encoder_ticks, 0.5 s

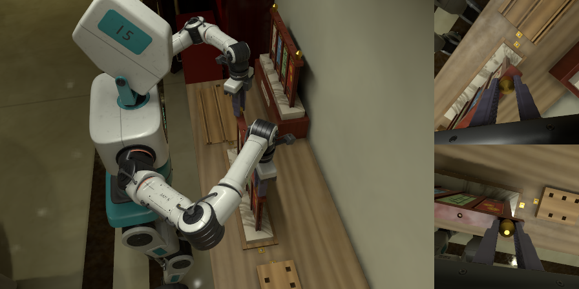R joints 128 57 -113 111 -68 92 49, 404 -271 1068, 0 0 -100, 2 -100 0, 27. L joints 101 27 -81 99 -77 102 -150, 426 86 1068, 0 -1 -100, 70 72 0, 27. Torso joints 376. Base. Camera 197 -879 2029, 9 65 -76, 98 -20 -6
3508,2692,759,3311,1277,3097,2608,27,3200,2355,1127,3179,1166,3207,344,27,376,0,0,2048

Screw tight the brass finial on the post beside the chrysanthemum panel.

3568,2676,683,3305,1305,3062,3306,18,3201,2356,1128,3180,1168,3209,343,18,374,0,0,2048
